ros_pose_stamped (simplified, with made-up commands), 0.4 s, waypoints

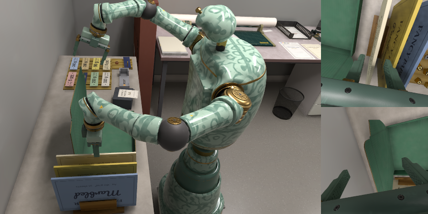R 588 -121 1245, 35 1 -94, -94 1 -35, 110. L 536 255 1070, 0 0 -100, -1 100 0, 41. Base. Camera 436 915 1823, -14 -76 -63, -99 11 9
right_pose: {position: {x: 0.5876, y: -0.1207, z: 1.2448}, orientation: {x: -0.694, y: 0.698, z: -0.121, w: 0.129}}
right_gripper: {position: 0.1100}
left_pose: {position: {x: 0.5357, y: 0.2548, z: 1.0701}, orientation: {x: -0.005, y: 1.000, z: 0.000, w: 0.002}}
left_gripper: {position: 0.0405}
base: {forward: 0.0000, left: 0.0000, turn_left: 0.000}

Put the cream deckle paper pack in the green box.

left_pose: {position: {x: 0.5368, y: 0.2557, z: 1.0253}, orientation: {x: -0.004, y: 1.000, z: -0.001, w: 0.001}}
